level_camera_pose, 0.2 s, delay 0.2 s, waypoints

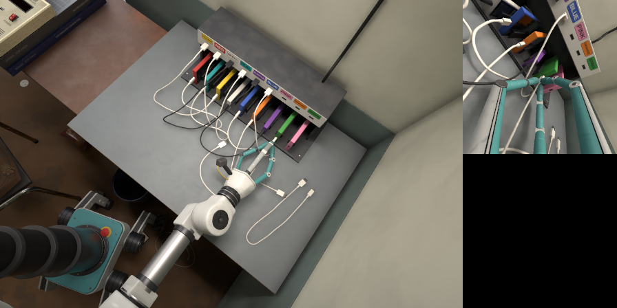R 182 796 287, 59 26 77, 77 -48 -43, 4, tips 0 -9 199, 6 4 199, -8 4 199. Base. Camera 841, 8 95 31, 100 -8 0
R546699322559526577577452457004t500500500i500500500m500500500 B500500500

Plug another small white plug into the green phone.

R547699324559527576577453457000t500509498i490494496m510494497 B500499500
